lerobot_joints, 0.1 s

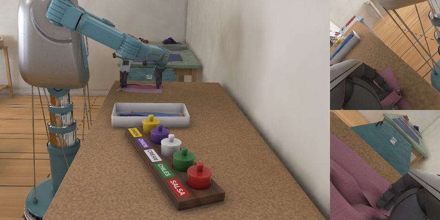R joints 68 8 -83 59 86 -46 -34, 525 45 15, 1 1 -100, 25 97 1, 22, tips 15 26 124, 21 58 126, 4 66 125. L joints 69 43 -96 109 90 -46 -47, 339 87 15, 0 0 -100, 24 97 1, 21, tips 16 -30 125, 21 -74 125, 4 -58 126. Torso joints 358. Base. Camera 151 -1648 458, 23 92 -32, 97 -23 3
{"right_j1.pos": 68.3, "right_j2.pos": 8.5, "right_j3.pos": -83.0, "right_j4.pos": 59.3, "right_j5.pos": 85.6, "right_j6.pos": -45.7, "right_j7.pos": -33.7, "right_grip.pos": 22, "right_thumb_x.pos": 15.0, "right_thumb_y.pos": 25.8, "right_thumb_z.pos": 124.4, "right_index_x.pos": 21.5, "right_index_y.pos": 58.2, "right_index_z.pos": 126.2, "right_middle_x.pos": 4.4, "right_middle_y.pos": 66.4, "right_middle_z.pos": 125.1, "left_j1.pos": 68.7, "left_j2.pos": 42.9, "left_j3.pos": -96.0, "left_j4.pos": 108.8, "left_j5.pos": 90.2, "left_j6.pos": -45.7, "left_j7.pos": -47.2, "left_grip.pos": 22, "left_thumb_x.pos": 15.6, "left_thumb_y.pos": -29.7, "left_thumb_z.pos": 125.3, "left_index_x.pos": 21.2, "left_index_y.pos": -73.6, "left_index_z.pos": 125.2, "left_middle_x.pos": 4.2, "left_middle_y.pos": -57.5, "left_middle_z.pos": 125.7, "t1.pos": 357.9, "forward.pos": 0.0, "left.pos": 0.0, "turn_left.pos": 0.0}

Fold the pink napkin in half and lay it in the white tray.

{"right_j1.pos": 68.2, "right_j2.pos": 8.5, "right_j3.pos": -83.1, "right_j4.pos": 59.0, "right_j5.pos": 85.6, "right_j6.pos": -45.9, "right_j7.pos": -34.0, "right_grip.pos": 17, "right_thumb_x.pos": 15.0, "right_thumb_y.pos": 30.8, "right_thumb_z.pos": 124.4, "right_index_x.pos": 21.4, "right_index_y.pos": 57.3, "right_index_z.pos": 125.4, "right_middle_x.pos": 4.4, "right_middle_y.pos": 66.1, "right_middle_z.pos": 125.0, "left_j1.pos": 68.5, "left_j2.pos": 42.7, "left_j3.pos": -96.1, "left_j4.pos": 108.4, "left_j5.pos": 90.3, "left_j6.pos": -45.5, "left_j7.pos": -47.6, "left_grip.pos": 17, "left_thumb_x.pos": 15.6, "left_thumb_y.pos": -31.5, "left_thumb_z.pos": 124.2, "left_index_x.pos": 21.2, "left_index_y.pos": -73.5, "left_index_z.pos": 125.6, "left_middle_x.pos": 4.2, "left_middle_y.pos": -52.0, "left_middle_z.pos": 125.1, "t1.pos": 357.6, "forward.pos": 0.0, "left.pos": -0.2, "turn_left.pos": 0.0}
